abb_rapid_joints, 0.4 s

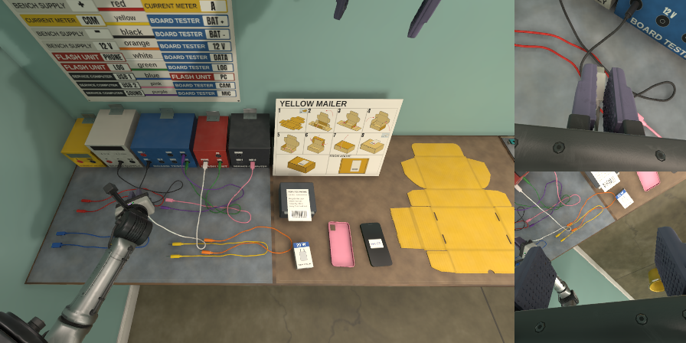R joints 126 -8 -125 38 -39 97 -142, 613 25 643, 0 0 -100, 0 -100 0, 94. L joints -28 18 15 115 -26 -54 -117, 318 516 109, 53 66 -52, 78 -62 1, 11. Torso joints 492. Base. Camera 219 28 823, 43 21 -88, 43 -90 0
T_ROB_R: MoveAbsJ [125.6,-8.1,-124.7,37.7,-38.8,97.5,-142.1], vmax, fine, tool0;
T_ROB_R: g_MoveTo 94.0;
T_ROB_L: MoveAbsJ [-27.7,18.2,15.1,115.1,-26.0,-54.2,-117.3], vmax, fine, tool0;
T_ROB_L: g_MoveTo 10.7;
Set_torso [492.1];
Set_base [0.0,0.0,0.0];

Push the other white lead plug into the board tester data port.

T_ROB_R: MoveAbsJ [125.6,-8.1,-124.7,37.7,-38.8,97.6,-142.1], vmax, fine, tool0;
T_ROB_L: MoveAbsJ [-18.8,28.9,6.3,109.6,-15.4,-48.2,-124.4], vmax, fine, tool0;
T_ROB_L: g_MoveTo 0.0;
